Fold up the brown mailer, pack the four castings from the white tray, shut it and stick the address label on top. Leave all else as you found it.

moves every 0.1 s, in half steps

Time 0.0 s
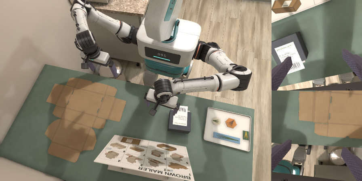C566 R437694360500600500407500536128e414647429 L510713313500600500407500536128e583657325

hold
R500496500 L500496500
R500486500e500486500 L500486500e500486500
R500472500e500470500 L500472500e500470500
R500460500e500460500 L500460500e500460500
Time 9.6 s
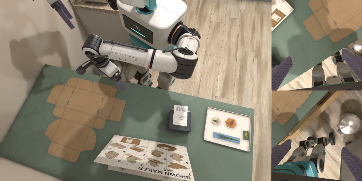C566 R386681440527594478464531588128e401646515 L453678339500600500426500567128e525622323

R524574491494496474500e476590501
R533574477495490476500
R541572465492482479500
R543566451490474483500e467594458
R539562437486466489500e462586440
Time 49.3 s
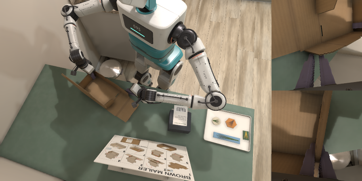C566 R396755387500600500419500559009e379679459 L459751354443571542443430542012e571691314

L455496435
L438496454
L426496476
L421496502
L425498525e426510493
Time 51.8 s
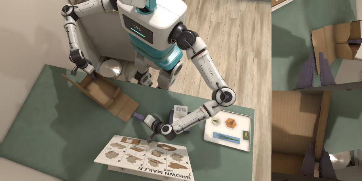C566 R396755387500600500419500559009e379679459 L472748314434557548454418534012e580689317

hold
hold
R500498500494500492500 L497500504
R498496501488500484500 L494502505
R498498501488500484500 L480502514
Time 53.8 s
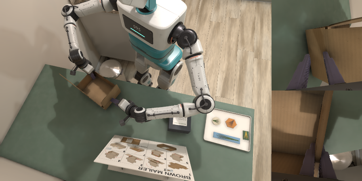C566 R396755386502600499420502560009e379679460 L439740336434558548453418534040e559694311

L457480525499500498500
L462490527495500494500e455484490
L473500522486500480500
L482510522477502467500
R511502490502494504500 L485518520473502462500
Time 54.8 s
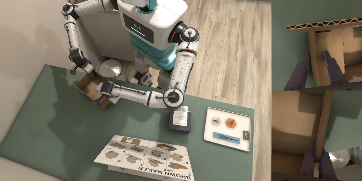C566 R395755388499600501421499561009e379679460 L431739340477596515423473557039e521674310

Re500498491 L500568509471500454500
R496504497500500500500 L494506496503500501500
L494508496511500514500
hold
hold
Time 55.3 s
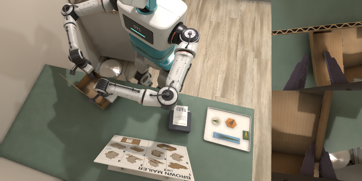C566 R395755388500600500421499562009e379678460 L430739339480597513422476558040e515671312

hold
hold
L498500501500504496516
L492496506500506496500
L486498513501504497500
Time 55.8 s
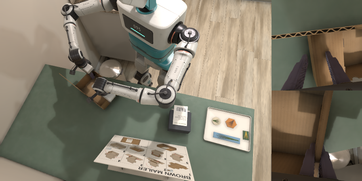C566 R395755388500600500421500562009e379678460 L428738341483598513423478560055e513670313

L485506514499502498500
L489514510496502495500
L494522505495500494500
L498526501493500490500
L500524500492500488500
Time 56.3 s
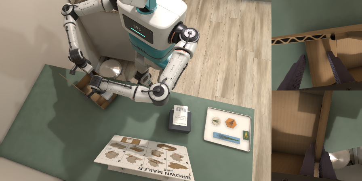C566 R395755388500600500421499562009e379678461 L426742343489599509422486561056e507671316

L500514500494500492500
hold
hold
L501516497495500494500
L503528496490500489500
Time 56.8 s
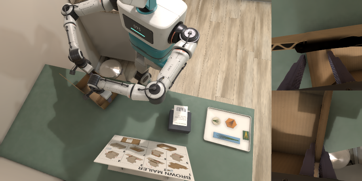C566 R395755388500600500421499562009e379678460 L426745343494600505422492562056e503671318

L505530496489500487500
L508528494493500490500
L511528490495500494500
L514528487497500495500
L514524487
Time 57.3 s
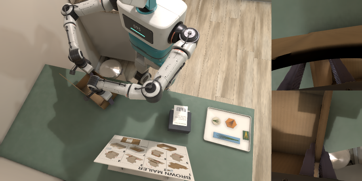C566 R395755388500600500421500562009e379678460 L429752341501600500421501562056e500673321

L514522487
L509514491
hold
hold
L501502497497500499460
L501502497497500499460
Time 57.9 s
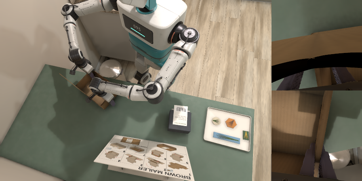C566 R395755388500600500421500561009e379678460 L430754339500600500421501562057e501674320

L501502497499500498460
hold
L502502495499498498460
L506504486497498499477
hold
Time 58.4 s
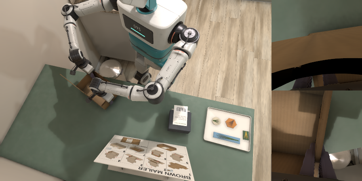C566 R395755387500600500421500561009e379678460 L430753340499600501421499562019e502675320

hold
L501506497
hold
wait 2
L501516497
L501526497
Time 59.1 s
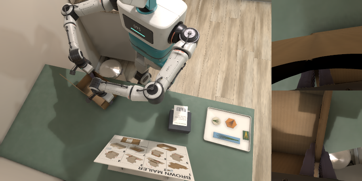C566 R395755387500600500421500561009e379678460 L430753339500600500421500562009e502674320

L503538496
L503544496
L503544496
hold
hold
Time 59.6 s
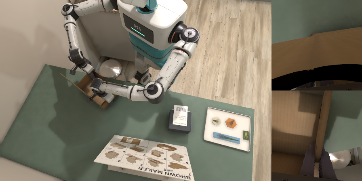C566 R395755388500600500421500562009e379678460 L430755339499600499421500562009e502676320

hold
R503504496 L510518493
R512504492502500499500 L517506485e509490491
R529504482502502499500 L531504472500502496500e525492483
R541504474500504500500 L542504462500504496500e534496479
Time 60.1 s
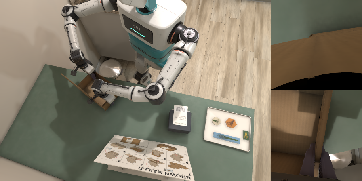C566 R398755385500600500422500562009e380679457 L433756337500600499422500563009e504675318

R546504471500504500500 L544504459501504497500
R545504469500504500500 L543504460499504498500
R546504471501504502500 L543502460498504496500
R544504472501504502500 L542502458498504496500
R542504473500504500500 L539502461499504498500
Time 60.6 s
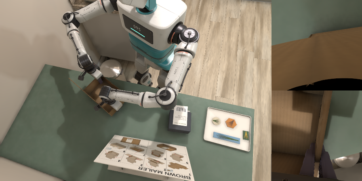C566 R411755377500600501425499566009e382681445 L444756327500600500425500566009e516674312

R535504476 L535502466499504498500
R519504489 L521502479
R505504497500500500500 L508502489
hold
hold
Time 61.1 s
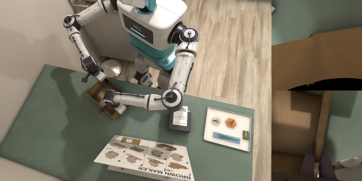C566 R416755373501600500426500567009e384682441 L448756323500600500426500567009e521674310

R497504504501500502515 L502502495498500496515
hold
hold
hold
hold
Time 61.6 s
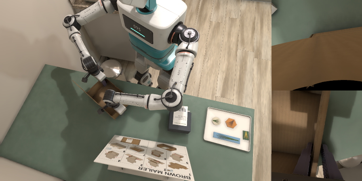C566 R416755374500600501426500567024e384682441 L449755322501600499426501567024e521674310

hold
R499488498 L499486503
R499460498 L499458503
R499430498 L498428501e505460496
R500412500e497482499 L498412501e504452498
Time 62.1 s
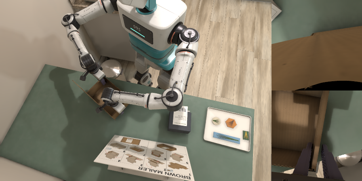C566 R416750374500600501426499567024e383678441 L448749322501600499426501567024e521669310

R494426505e495462504 L505426496e511464499
R486464513 L514462487e520484495
R484498512 L515498486e513500496
R491526509 L507526492e510510497
R495534504 L503534496
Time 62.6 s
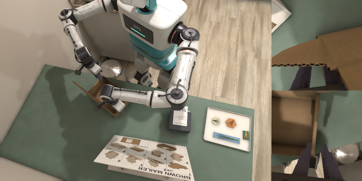C566 R414737375500600499425501567024e382674443 L450737320500600499426500567024e524664309

L505534496
L505534496
R490514503
hold
R495506503503498501500 L505516496498500496535
